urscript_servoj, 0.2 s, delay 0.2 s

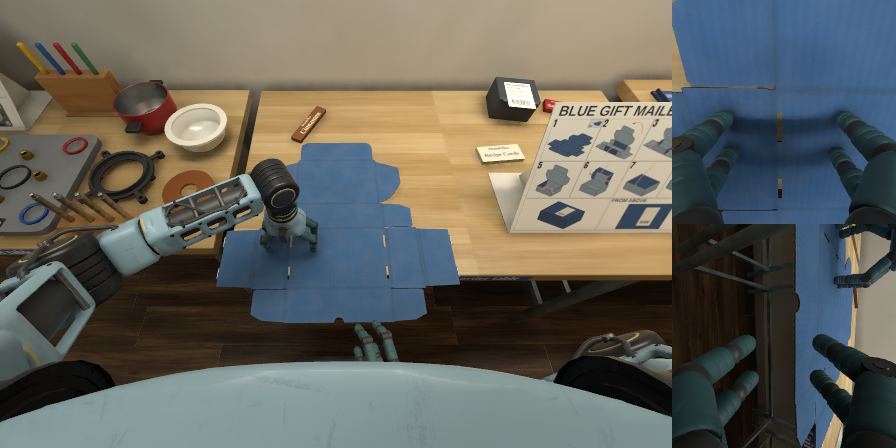R joints 17 40 -118 120 -61 -87 112, 196 -65 10, 82 26 -51, 53 0 85, 48, tips 19 -32 131, 19 32 131, -19 32 131, -19 -32 131. L joints 44 31 -70 97 51 -88 150, 418 102 16, 0 0 -100, 0 -100 0, 88, tips 19 52 131, 19 -52 131, -19 -52 131, -19 51 131. Torso joints 769. Base. Head 0 60. Camera 116 -1 632, 49 0 -87, -1 -100 0
servoj([0.2967, 0.6951, -2.0603, 2.0996, -1.0595, -1.5187, 1.9519]) # right
rq_move(145) # right
set_thumb([0.019, -0.032, 0.131]) # right
set_index([0.019, 0.032, 0.131]) # right
set_middle([-0.019, 0.032, 0.131]) # right
set_ring([-0.019, -0.032, 0.131]) # right
servoj([0.7608, 0.5388, -1.2203, 1.6996, 0.8903, -1.5423, 2.6167]) # left
rq_move(55) # left
set_thumb([0.019, 0.052, 0.131]) # left
set_index([0.019, -0.052, 0.131]) # left
set_middle([-0.019, -0.052, 0.131]) # left
set_ring([-0.019, 0.051, 0.131]) # left
set_torso([0.769])
set_base([0.000, 0.000, 0.0000])
set_head([-0.0082, 1.0552])

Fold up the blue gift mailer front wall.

servoj([0.4002, 0.6868, -1.9628, 2.1008, -0.9078, -1.4187, 1.9163]) # right
rq_move(184) # right
set_thumb([0.019, -0.023, 0.131]) # right
set_index([0.019, 0.023, 0.131]) # right
set_middle([-0.019, 0.023, 0.131]) # right
set_ring([-0.019, -0.024, 0.131]) # right
servoj([0.7526, 0.5359, -1.2269, 1.6869, 0.8829, -1.5258, 2.6125]) # left
rq_move(58) # left
set_thumb([0.019, 0.052, 0.132]) # left
set_index([0.019, -0.050, 0.132]) # left
set_middle([-0.019, -0.050, 0.132]) # left
set_ring([-0.019, 0.056, 0.131]) # left
